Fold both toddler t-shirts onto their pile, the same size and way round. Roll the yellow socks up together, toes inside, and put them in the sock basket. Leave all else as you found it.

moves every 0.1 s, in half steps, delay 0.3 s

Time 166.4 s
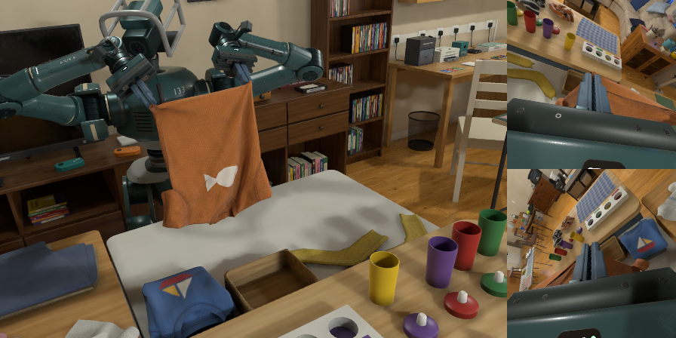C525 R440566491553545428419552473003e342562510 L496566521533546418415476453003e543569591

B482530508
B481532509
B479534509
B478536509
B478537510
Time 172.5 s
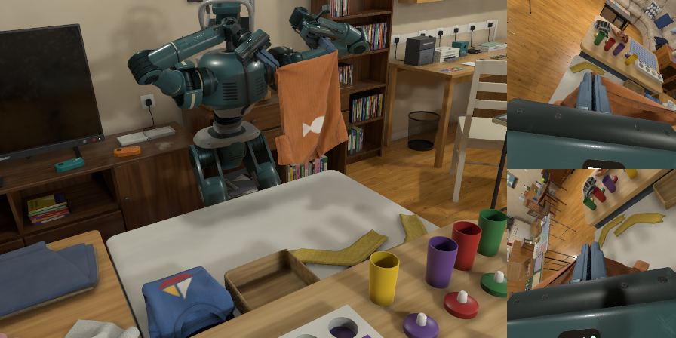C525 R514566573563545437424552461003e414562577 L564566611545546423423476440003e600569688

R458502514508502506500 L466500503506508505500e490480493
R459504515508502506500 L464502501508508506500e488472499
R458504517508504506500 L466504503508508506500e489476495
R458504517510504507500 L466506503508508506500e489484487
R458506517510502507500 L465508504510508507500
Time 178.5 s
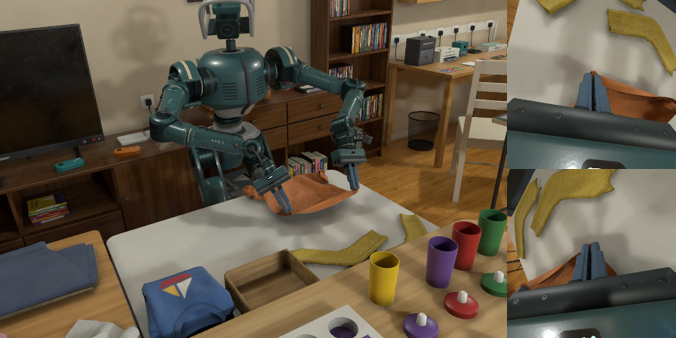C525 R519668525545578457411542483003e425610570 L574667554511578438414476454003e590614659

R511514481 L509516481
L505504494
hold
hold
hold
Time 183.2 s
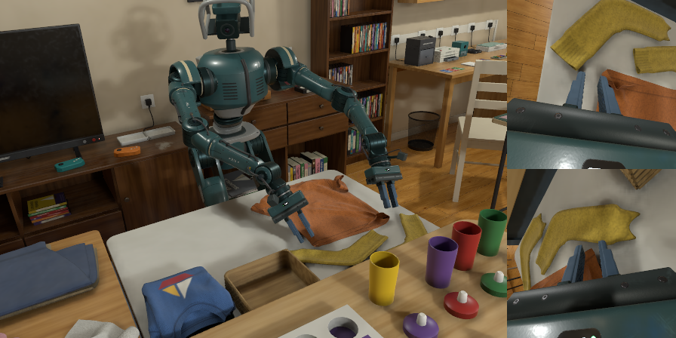C525 R527673503546576455413548493023e443614573 L600674543512577437409483462023e584615651

R465480514517518500500 L504478532511522491500
R465480517516518502500 L501478536513522489500
R465480521516518502500 L499478539514524491500
R464478523517518500500 L498480540513524492500
R461480523517520500500 L497482542511522491500
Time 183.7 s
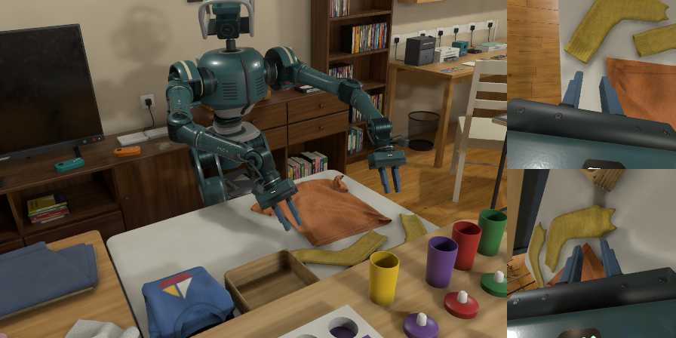C525 R517665507540583461414549515028e434608570 L602665552507583444402495480028e591610657

R461482526516520502500 L495482544513522489500
R460484528516518502500 L493484547513524489500e520474527
R460486531517518500500 L490484547513522492500e518476533
R458488534517518500500 L486486549513522492500
R460490535514518501500 L486488549511522491500
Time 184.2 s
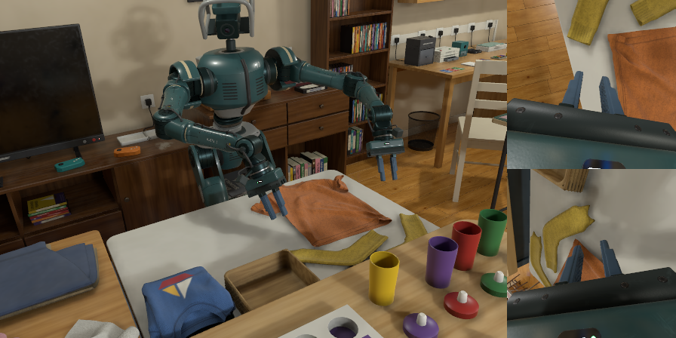C525 R508660513533588466418545535028e424605569 L602661563504588452400504499028e596605665

R460492535514516501500 L485490551511522491500
R459492537516516502500 L482490551513520492500
R457492538516518502500 L480492552513520492500
R461496536514516501500e460488508 L481496550510520493500
R477498525 L489498532506512495500
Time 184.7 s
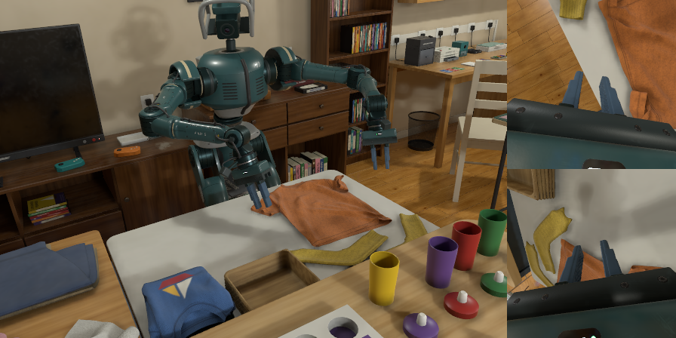C525 R495657523528593475426538556028e413603570 L597657578503592462403512523028e600601674

R493500510503502500500
R500502500
L500500500
B501500500
B508502500
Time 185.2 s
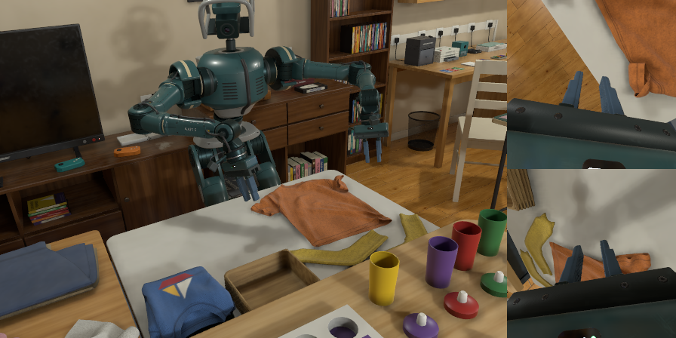C525 R490656528527594479431534564028e407601571 L595656585503594466406515532028e602600678

B519506500
B526508500
B521506501
hold
B501500500
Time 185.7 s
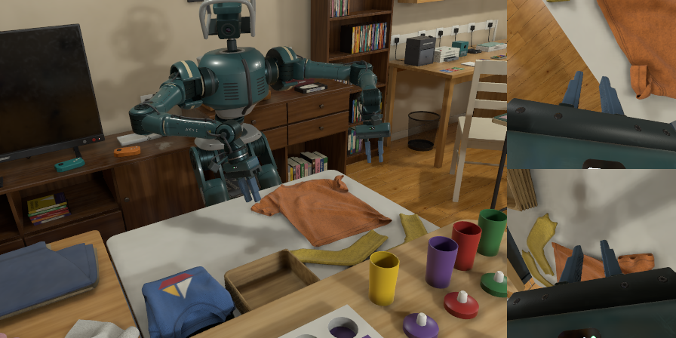C525 R494656524527594479431534564028e412601566 L598656581503594466406515532028e607600673

B499500499
B501501500
B503501500
B505501500
B506502500
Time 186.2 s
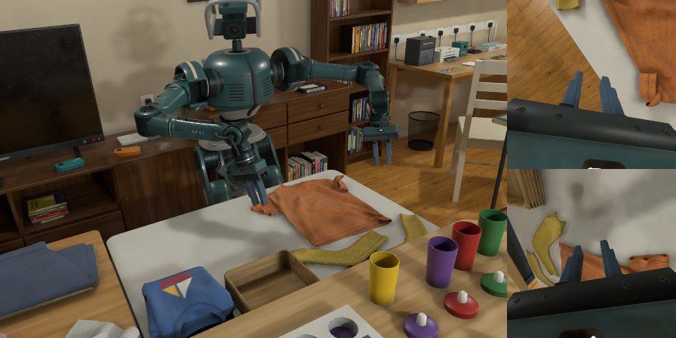C525 R497656521527594479431534564028e414601564 L601656578503594466406515532028e609600671

B506502500
B506502500
B507502500
B508503500
B509503500
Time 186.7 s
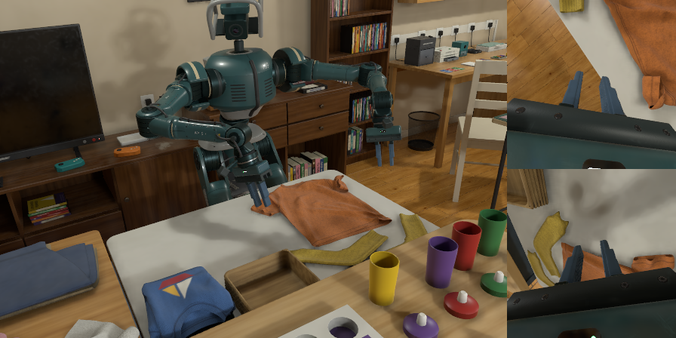C525 R499656519527594479431534564028e417601562 L604656576503594466406515532028e611600669

B509503501
B509503501
B510503500
B510503500
B510503500
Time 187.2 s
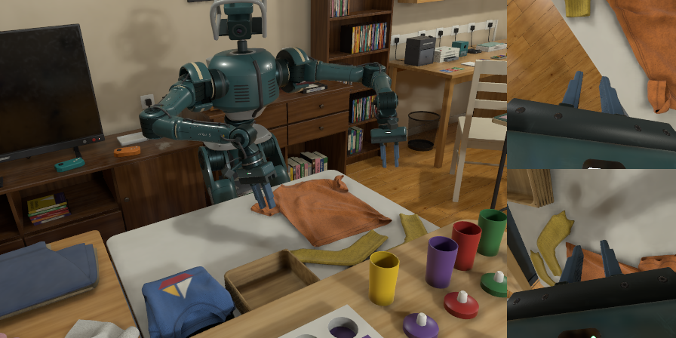C525 R503656516527594479431534564028e420601559 L607656573503594467406515532028e614600666

B510503500
B511503500
B511503500
B510503500
B510503500
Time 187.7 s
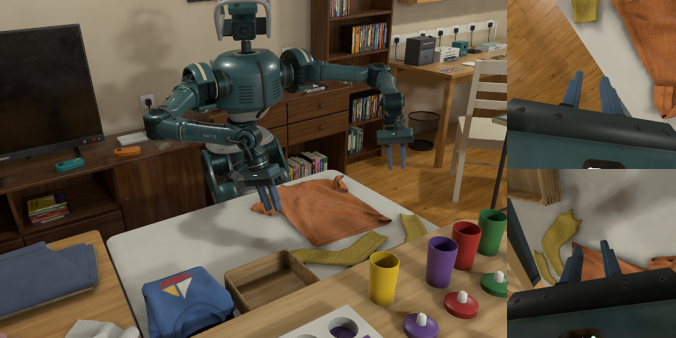C525 R507656512527594479431534564028e424601555 L612656569503594466406515532028e618600662

B509503500
B509503500
B509503501
B509503501
B508502500
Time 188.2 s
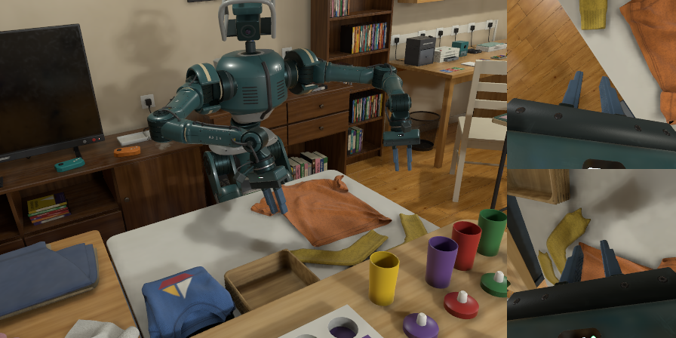C525 R511656508527594479431534564028e428601551 L615656565503594467406515532028e622600658

B507502500
B507502500
B506502500
B505502500
B504501500
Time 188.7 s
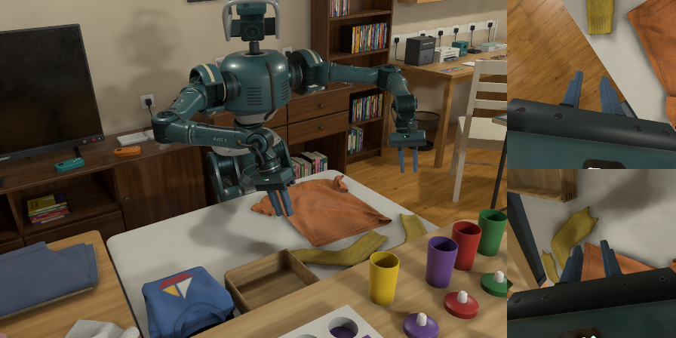C525 R514656505527594479431534564028e432601547 L618656562503594467406515532028e625600655

B504501500
hold
B502501500
hold
hold
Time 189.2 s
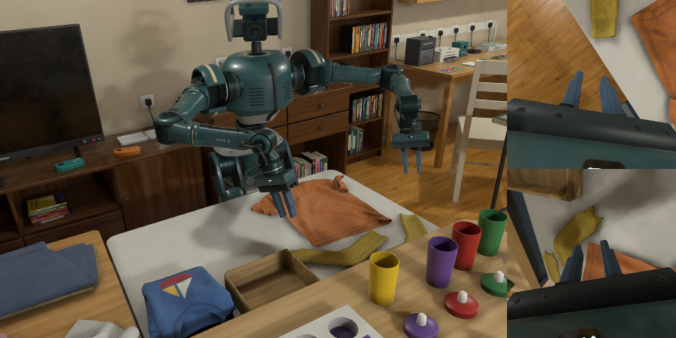C525 R516656503527594479431534564028e433601546 L621656560503594467406515532028e627600653

hold
hold
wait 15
R500496520502500501500 L495500494502496501500
R499492542503498502500 L489500487502492501500
R500490554503498502500 L485500484502488501500
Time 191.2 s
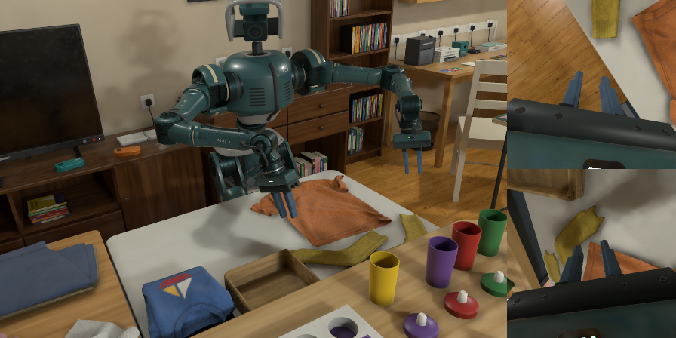C525 R516656503527594479431534564028e434601546 L621656560503594466406515532028e627600653

R501490563506498502504 L483502483502486504500
R504490572506498502500 L481504479504486505500
R505490578508498503500 L481504479504484505500
R509492583506498505500 L478504476505482504500
R513492588508496503505 L477506474505480504500
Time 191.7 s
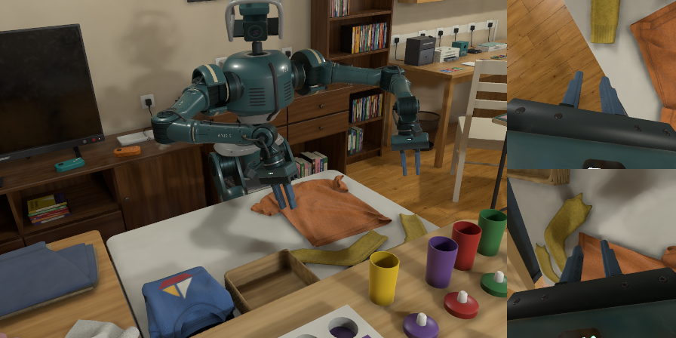C525 R517654516525595483429531564032e430600546 L617656556504595469403512523028e625600647

R516494591509496504500e514492495 L476508472504478505500
R519496590509496504500 L474510474504478505500
R526496590509496504500 L473510476504478505500
R529496586511496505505 L475510477504478505500
R536498583511496505500 L475512477505478506500
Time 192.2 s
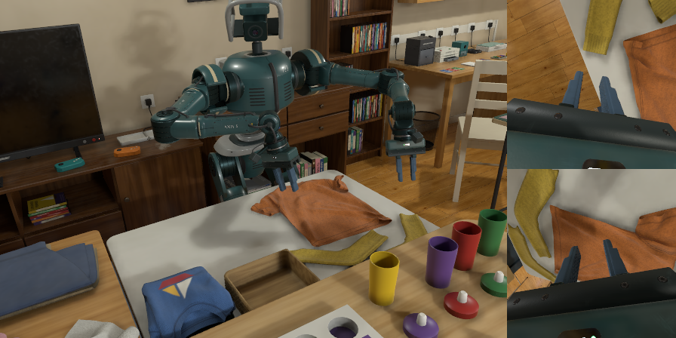C525 R520652539523597489427524564037e433599546 L611658549505596474400507505028e620601637

R541500579509496504500 L475514477505478506500
R546502573508496503500 L476514478505480504500
R550504571505496504500 L477514481502484501500
R554508569503496502500e578500502 L477516481502486501500
R555512567504496501500 L477520481502488501500
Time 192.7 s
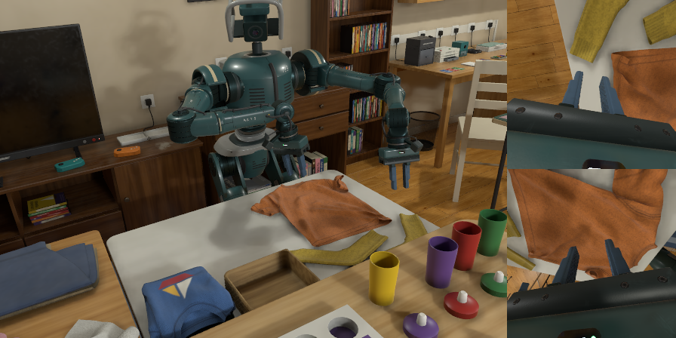C525 R530651561519598498424516563042e449600543 L604661543505598479401502485028e614602627

R556514566504496501500 L479522482502488501500
R557518564504496501500 L480522483502488501500
R558520560504496501500 L482522484502488501500
R557520554504496501500 L482522487503490500500
R556520548 L484522488503490500500
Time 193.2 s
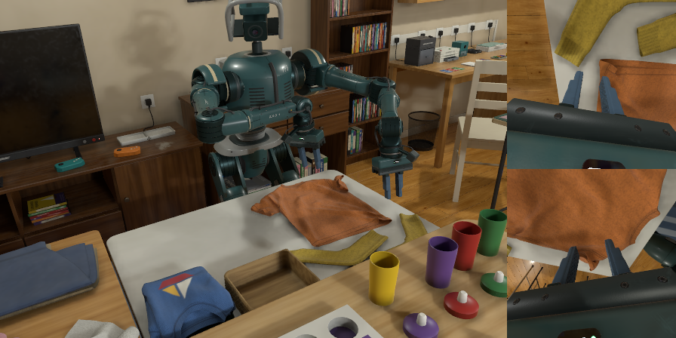C525 R547655581517599503421512560042e471602546 L597667538506598483404501471028e608605621

R555520543503498500500 L485522489502490501500
R552520538503498500500 L487520491502492501500
R547518534503496500500 L489518492502492501500
R542516528e540504524 L489516495500492500500
R535512520503498500500 L491514496500494500500
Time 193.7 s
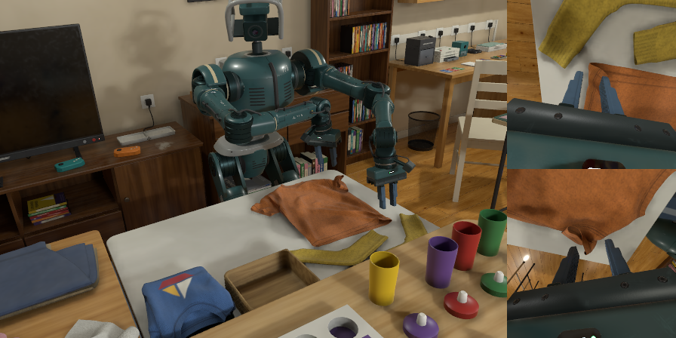C525 R560660593516599506419509559042e488607553 L593672535507599485407501463028e602607616

R520506510 L495508496
hold
R500500500
hold
R500502500
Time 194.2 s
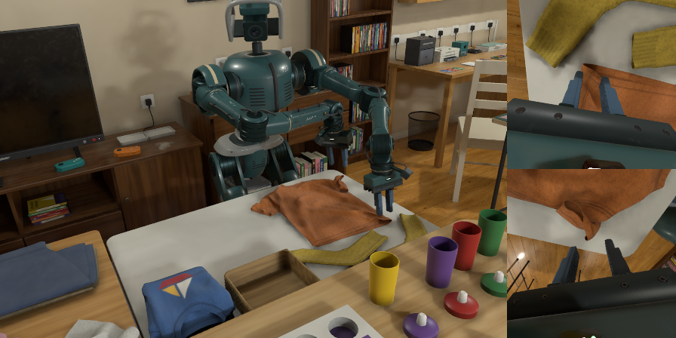C525 R569663598515598509418508557042e495608557 L591676533508599486409501459028e599609614

R502508501 L500502500
R503516500 L500506500
R503522500 L500510500
R503528500 L499512502
R503530500 L497514500
R504532501 L499514502
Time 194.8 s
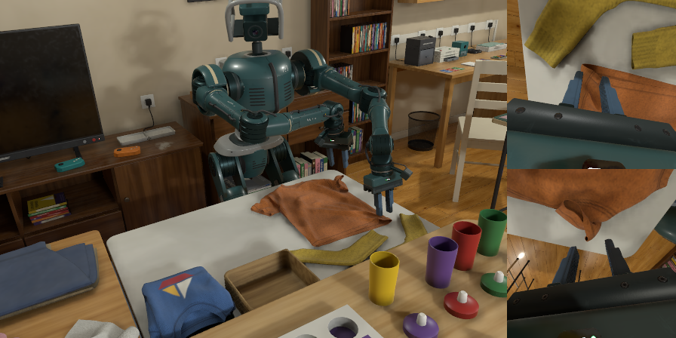C525 R569665598516598509418508557042e495609558 L591676533508599486409501459028e599609614

R504532501 L497514500
R503530500 L500512500
R503524500 L500510500
R503518500 L500508500
R502510501
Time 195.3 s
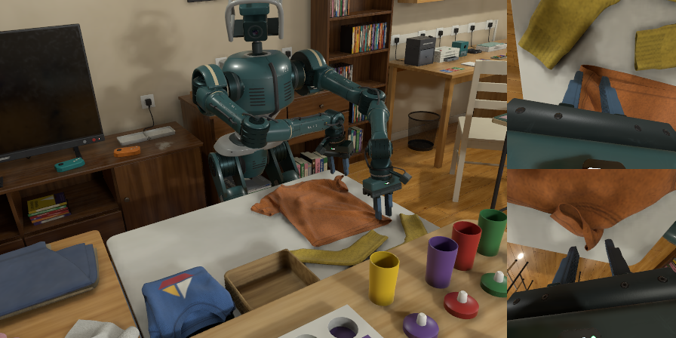C525 R570674598515598508418508557042e495614559 L591680534508599486409501459028e598611614

hold
R500500500 L500500500
hold
R500500500499500502478
hold
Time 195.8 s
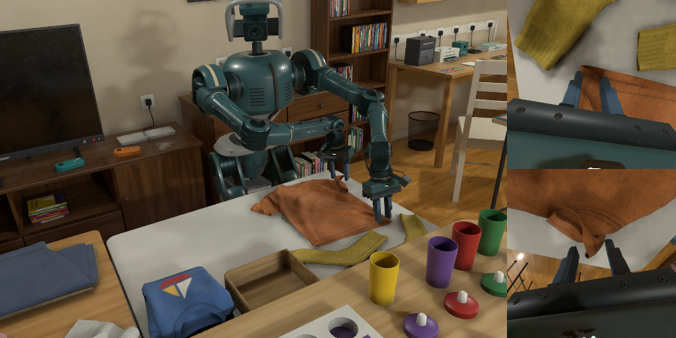C525 R571677599515598509418508557042e496615560 L591681534508599486409501459028e598612614

hold
hold
R501500498500500500497
R500500500500500500490
hold
R500500500500500500495
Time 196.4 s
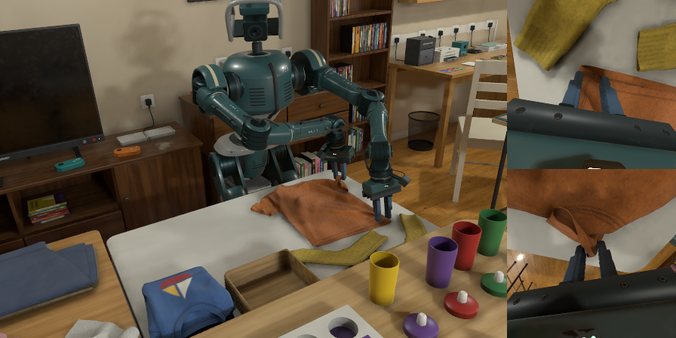C525 R571677598515599508418508557018e496615560 L591681534508599486409501459028e598612614

R501500498500500500495
R500500500
hold
hold
hold
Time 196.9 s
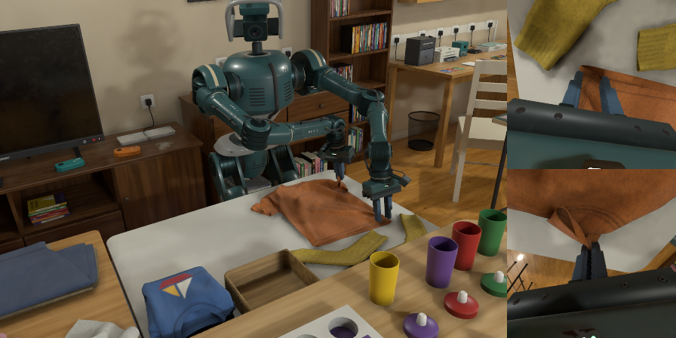C525 R571677599515599508418508557003e496615560 L591681534508599486409501459028e598612614

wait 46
L500502500
L500504500
L500506500
L500506500
L501506498
L501508498
L500508500
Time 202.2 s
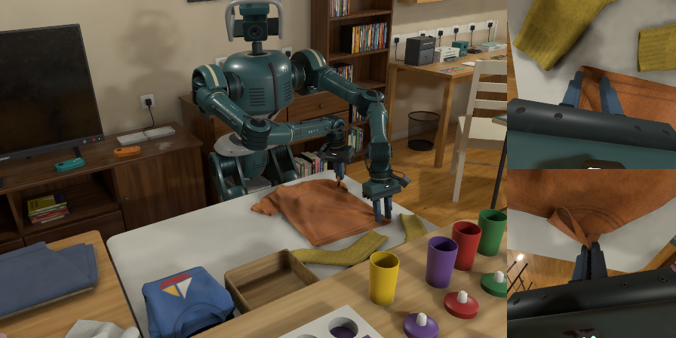C525 R571677599515599508418508557003e496615560 L591682534508599486409501459028e598612614

L500508500
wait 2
L498508499500500500494
L496508499
L494508498500500500490
L494508498
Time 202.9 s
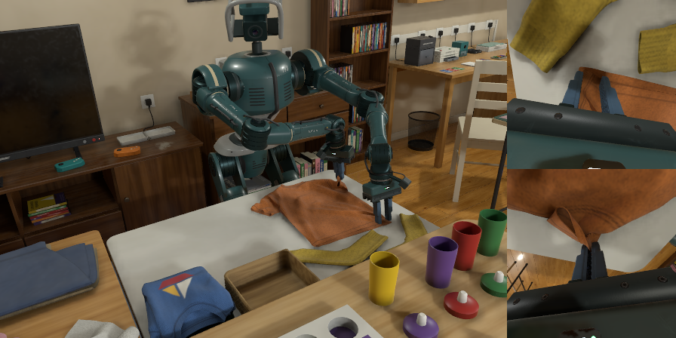C525 R570677599515599508418508557003e496615560 L591683533507599486409501459027e597613614

L494508498503500500493
L492508497
L496508499500500500495
L494508498500500500495
L496508499
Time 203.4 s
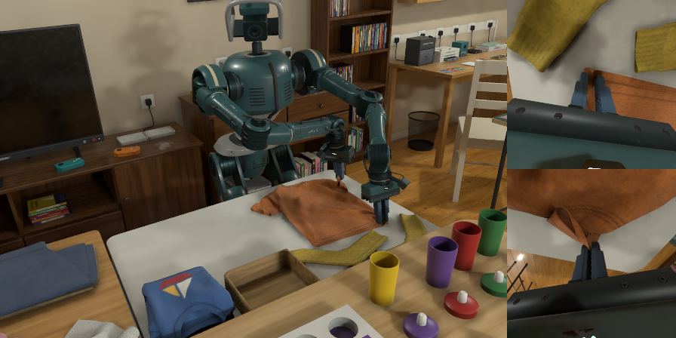C525 R570677599515599508418508557003e496615560 L589683532507599486409501459010e596613613

hold
hold
L499508502500500500490
hold
hold
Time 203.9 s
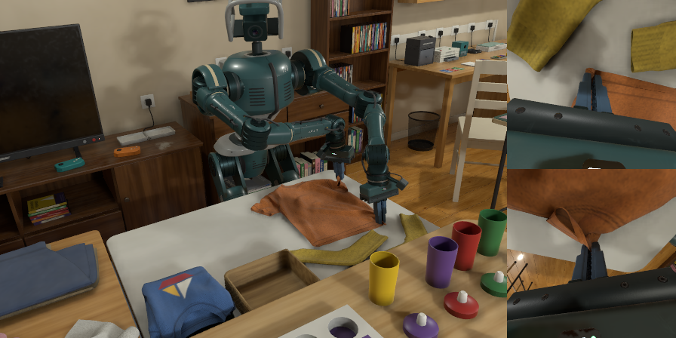C525 R570677599515599508418508557003e496615560 L589683532507599486409501459004e595613612

R504496501500498500500 L497506500501500498500
R508492503498494499500 L497504500501500496500
R509486504497492500500 L497502500499500494500
R509484504497490500500 L500498500499500494500
R509480504497488500500 L500496500500500493500
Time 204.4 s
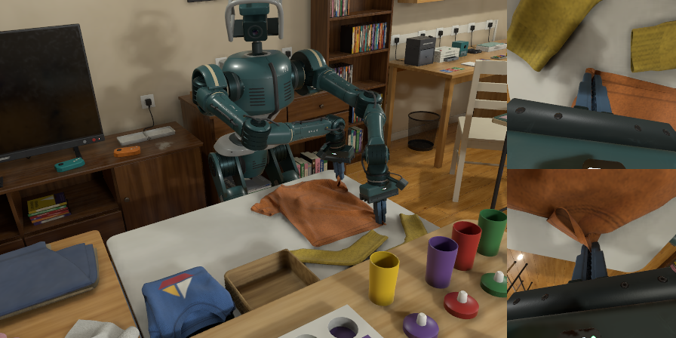C525 R571676599515599508418508556003e497615561 L588683532508599486409502459004e595613612

R505478504497486500500 L498492499499500492500
R502472501498482499500 L497488498499500492500
R498468499498476496500 L497488498497500490500
R492460494499472492500e486474482 L492488497498500489500
R487454493498470489500 L491486496498500489500
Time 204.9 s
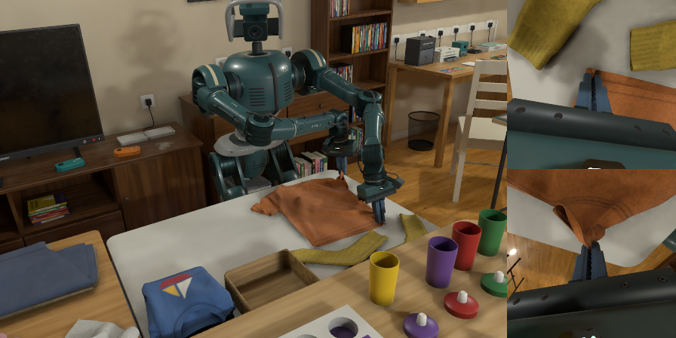C525 R573671600514599507412509546003e499611561 L588682532515598485409507459004e595611612

R483454493498468489500 L487484493495500489500
R479458492498468489500 L489486495495502489500
R478462489499470487500 L489490495498502489500
R475468487499470484500 L489492495498500489500
R471472486500472483500 L489492495498500489500
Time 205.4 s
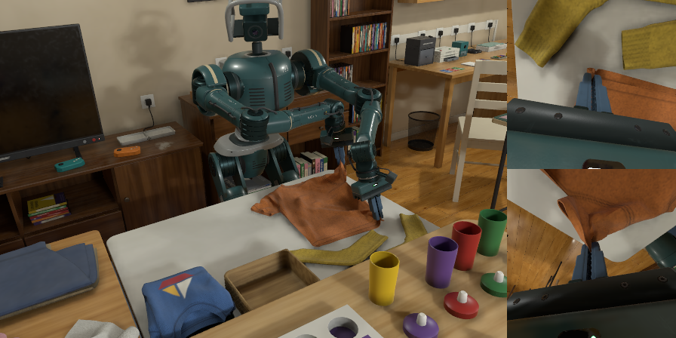C525 R569659598521597510403519517003e493605556 L585678531525595482410516459004e594609611

R469476485499474484500 L489494495498502489500
R468480486499476484500 L489496495498502489500
R468482486499478487500 L489496495497502490500
R469486485500480490500 L491496496499500492500
R475490487500484490500 L494498495500500493500
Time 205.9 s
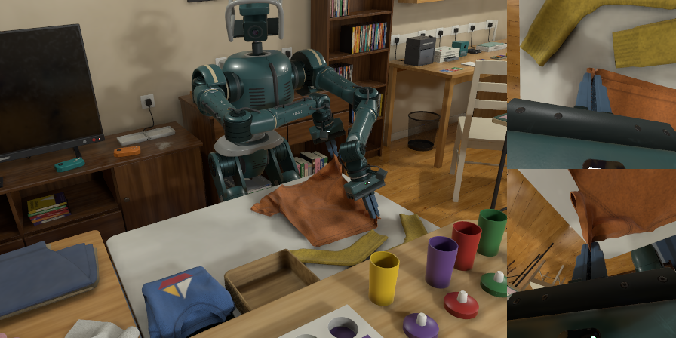C525 R562652595531594515405532495003e479604549 L583676529533592480411523460004e591608608

R486494492500490493500
hold
hold
hold
hold
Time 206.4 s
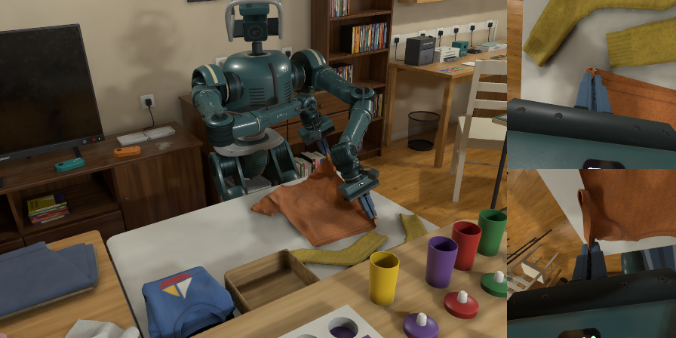C525 R556649592537591520410540481003e470605546 L581675528539590479413528460004e588607607

hold
R499504502498496499500 L497500500500500497500
R496508502498492496500 L496502499499502494500
R493512500497490493500 L494502498499502492500
R491514499497488493500 L494502498499502492500
R488516499497486493500 L492502497499502492500
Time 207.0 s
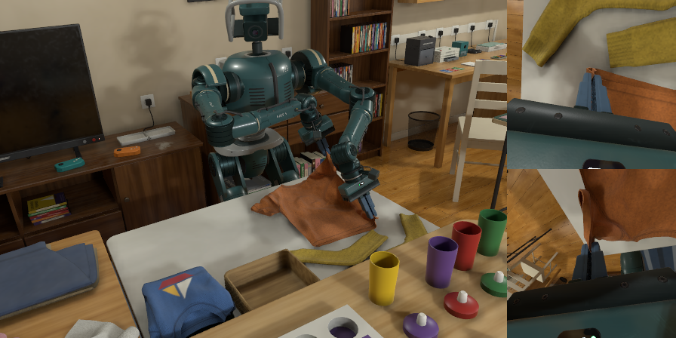C525 R556650592537591520411541478003e470605546 L580675528540589479413530461004e588607607

R487518498497486490500 L492502497500502490500
R482522494495484489500 L492502497500500490500
R479526492497484488500 L492504497500500490500
R474530488495484486500e448514497 L491506496500502490500
R466532485496482485500 L491506496500502490500
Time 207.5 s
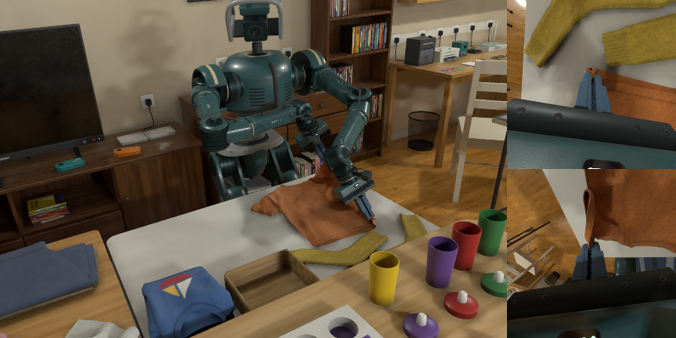C525 R553654591541588522418547466003e463609545 L579676528547585477415537461004e584608605

R463534483496482485500 L491506496500502490500
R463538483496482485500 L491506496500502490500
R466538485495484486500 L492508497500502493500
R468538486497486488500 L494508498500502493500
R471536486497488488500 L495508496499502494500
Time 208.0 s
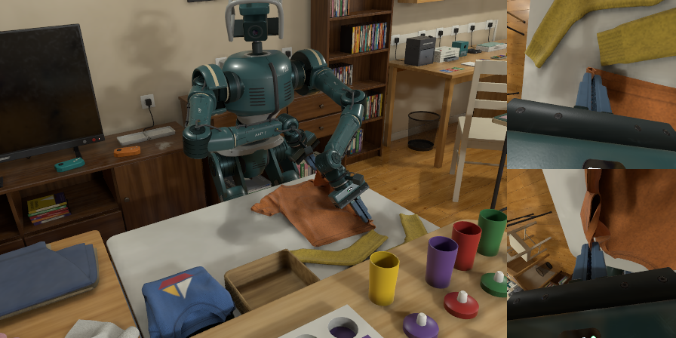C525 R545662588548584525431554453003e447614546 L576678527553581476418543463004e579609603

R472536487495488489500 L495506496499500494500
R475534490496490492500 L497506498501500496500
R478532489496492492500 L496506499501502496500
R480530490497492493500 L498506499
R483524493497494493500 L498504499500500497500
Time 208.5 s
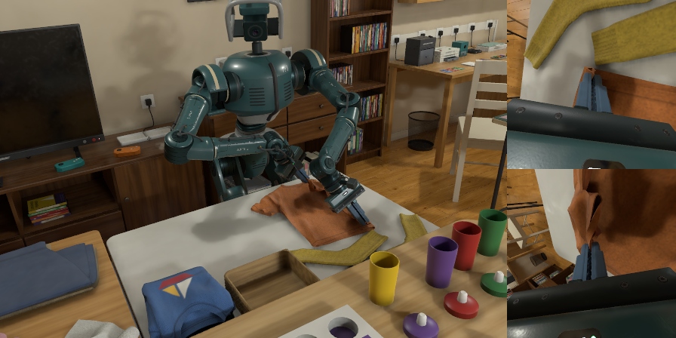C525 R536672585554579529444559442003e435618549 L575679526558578475420548463004e575611602

R491514496 L500502500500500497500
hold
R501500498500498500500 L500502500
hold
hold
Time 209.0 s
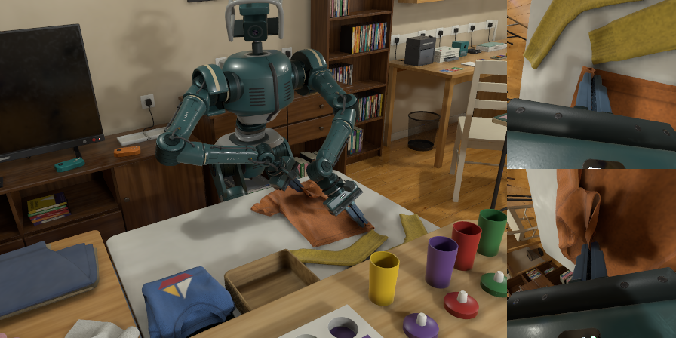C525 R532678583557577530450561438003e430620551 L574680526560576475421550464004e574612602

hold
R496500499
R490500500
R486500499498498499500
R484502498
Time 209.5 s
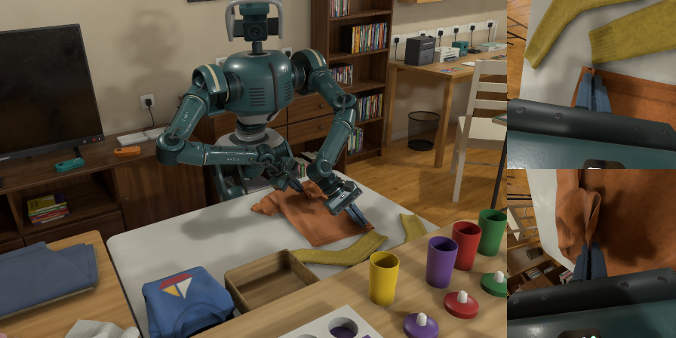C525 R532678582556577530450561438003e430619551 L574681526560576475421550464004e574612602

R482502497498498499500
R482502497
R485500497500498500500
R488500499
R494500498500498500500
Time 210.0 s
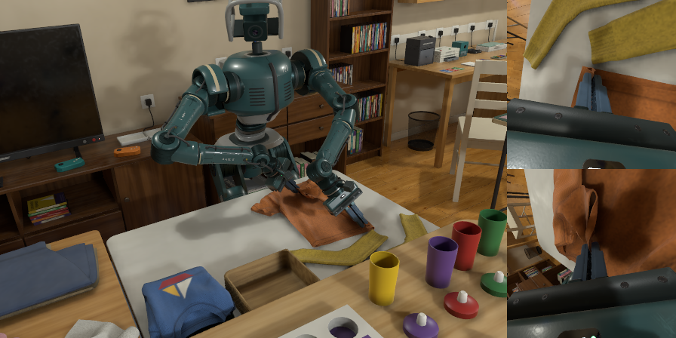C525 R528679582557577530452560436003e425618552 L574681526560576475421550464004e574612602

hold
R500500500
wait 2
R497498500498502506511 L498496499501498508511
R496496499493502513500 L498494499500498517500
R495498496493504517500 L497496498496498522500
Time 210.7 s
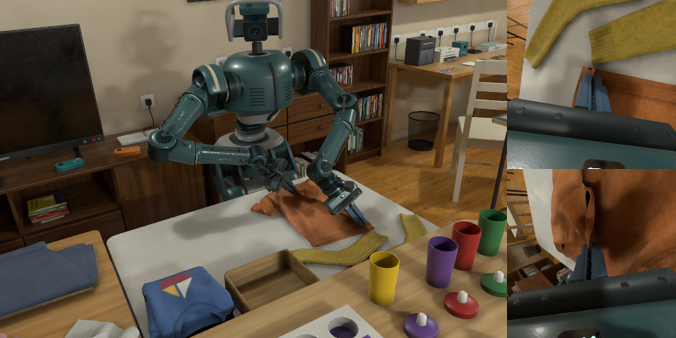C525 R526679582556577531452560436003e424618552 L574681526560576475421550464004e574612602

R492502494491504519500 L492500494496498522500
R489502492490504520500 L486502492496498522497
R486502492492504521500 L481502491496498522500
R486502492492504521500 L481504491498498523500
R484502491493506520500 L481504491496498522500
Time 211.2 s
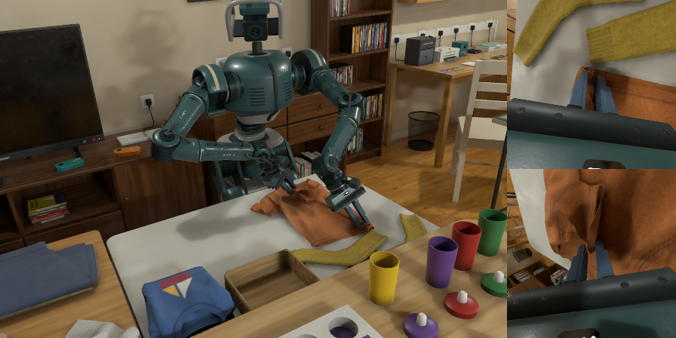C525 R525678581546585524443550434014e428616550 L573680525547585475415536462015e579611603

R484502491493506517500 L481502491496498519500
R483502490494506515500 L480502490497498518500
R484500491496506512500 L480502490498498513503
R484498491497506510500 L477502491499500512500
R483496490497506510500 L480502490499500509500
